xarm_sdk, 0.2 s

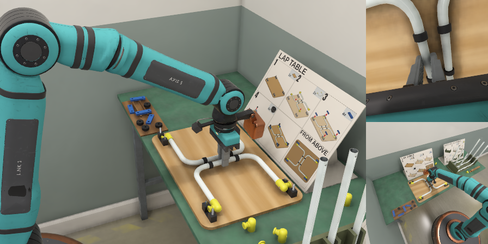R 698 -19 741, 1 0 -100, 7 100 0, 15. Camera 138 -903 1546, 36 76 -54, 90 -44 -1
arm.set_servo_cartesian([697.9, -19.5, 741.1, -179.9, 0.3, 175.8])
arm.set_gripper_position(116)

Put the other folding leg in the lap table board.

arm.set_servo_cartesian([697.5, -20.1, 729.1, -179.9, 0.3, 175.8])
arm.set_gripper_position(225)
